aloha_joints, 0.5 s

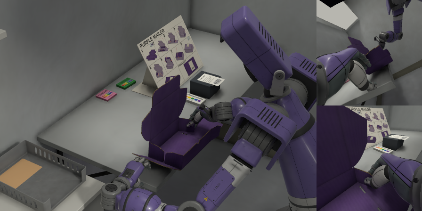R joints 50 38 -48 128 -9 -95 123, 500 -159 41, 53 28 -80, 51 -86 3, 0, tips 18 42 123, 20 53 125, 4 52 124, -13 50 121. L joints 49 42 -7 72 123 -91 -89, 469 244 61, 8 -69 -72, -8 72 -69, 51, tips 15 -14 124, 21 -80 125, 4 -80 125, -13 -81 122. Torso joints 375. Base. Camera -322 1396 1273, 45 -71 -54, -85 -53 0
[0.855, 0.742, -0.120, 1.264, 2.151, -1.581, -1.556, 0.53, 0.015, -0.014, 0.124, 0.021, -0.080, 0.125, 0.004, -0.080, 0.125, -0.013, -0.081, 0.122, 0.878, 0.668, -0.834, 2.229, -0.163, -1.659, 2.140, 0.00, 0.018, 0.042, 0.123, 0.020, 0.053, 0.125, 0.004, 0.052, 0.124, -0.013, 0.050, 0.121, 0.375, 0.000, 0.000, 0.000]

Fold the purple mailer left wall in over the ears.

[0.893, 0.714, -0.172, 1.430, 2.166, -1.501, -1.418, 0.54, 0.015, -0.014, 0.124, 0.021, -0.079, 0.125, 0.004, -0.081, 0.125, -0.013, -0.081, 0.122, 0.875, 0.658, -0.845, 2.195, -0.153, -1.647, 2.137, 0.00, 0.020, 0.073, 0.106, 0.019, 0.033, 0.116, 0.005, 0.044, 0.120, -0.012, 0.046, 0.119, 0.374, 0.000, 0.000, 0.000]
